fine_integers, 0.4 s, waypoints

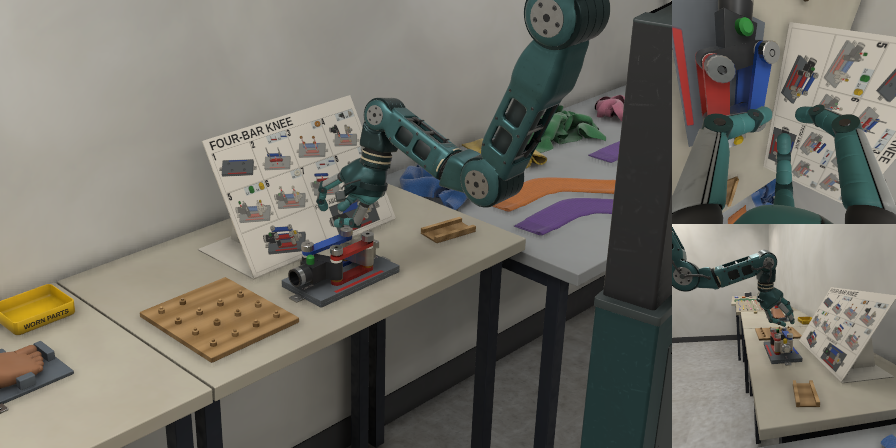R 561 -21 143, 65 -2 -76, 69 -42 59, 33, tips 0 -25 152, 21 12 152, -22 12 152. Base. Camera -677 1552 1052, 56 -71 -42, -79 -62 -1
56135,-2128,14309,22284,14109,8033,3312,0,-2513,15237,2123,1226,15228,-2158,1246,15216,0,0,0

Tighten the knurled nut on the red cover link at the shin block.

56316,-920,14529,14308,20602,5355,3348,0,-2434,15160,2166,1219,15239,-2162,1233,15203,3,0,-3
